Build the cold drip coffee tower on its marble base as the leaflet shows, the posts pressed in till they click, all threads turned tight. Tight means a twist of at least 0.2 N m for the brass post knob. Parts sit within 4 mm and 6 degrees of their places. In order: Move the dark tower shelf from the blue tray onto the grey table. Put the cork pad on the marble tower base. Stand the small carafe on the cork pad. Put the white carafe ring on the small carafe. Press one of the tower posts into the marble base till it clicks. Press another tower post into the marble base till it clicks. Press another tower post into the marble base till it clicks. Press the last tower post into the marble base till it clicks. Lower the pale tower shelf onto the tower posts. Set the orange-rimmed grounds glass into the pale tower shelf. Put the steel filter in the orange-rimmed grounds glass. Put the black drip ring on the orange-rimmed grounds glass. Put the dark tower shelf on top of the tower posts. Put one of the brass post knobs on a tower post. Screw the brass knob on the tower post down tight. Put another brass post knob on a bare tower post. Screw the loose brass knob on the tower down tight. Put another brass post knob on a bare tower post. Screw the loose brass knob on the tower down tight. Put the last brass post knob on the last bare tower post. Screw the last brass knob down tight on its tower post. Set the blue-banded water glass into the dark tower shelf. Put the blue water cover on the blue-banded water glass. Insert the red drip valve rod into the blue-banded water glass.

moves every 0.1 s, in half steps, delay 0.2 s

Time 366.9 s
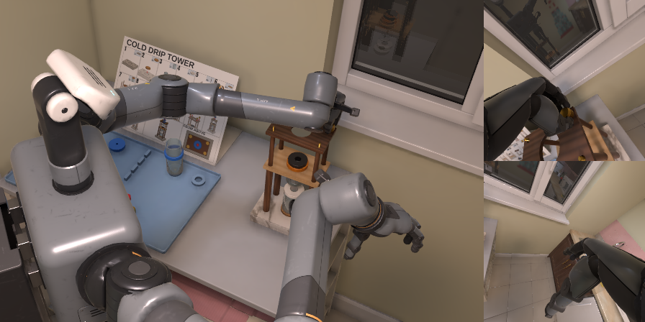C547 R566748428500600500591500541096t517487622i529606623m506607625r482607621e510706331 L561793557499600501445501416016t517470623i525436624m506437624r487460562e455754539

L500498500499604502500
L499498502497604501500r500499497
L499498502497602501500
L501498503498602499500
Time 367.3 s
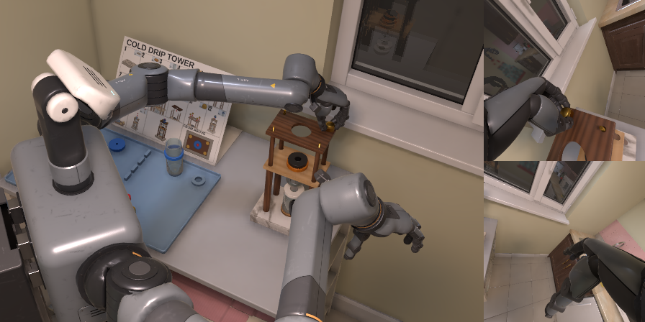C547 R566748428500600500591500541096t517487622i529606623m506607625r482607621e510706331 L561793557498600502402499478016t517470623i525436624m506437625r487460559e449750544

L501498503498602499500
L502498501498592499500i500506498r500498499
L501498498498556499500
L502498496498520499500
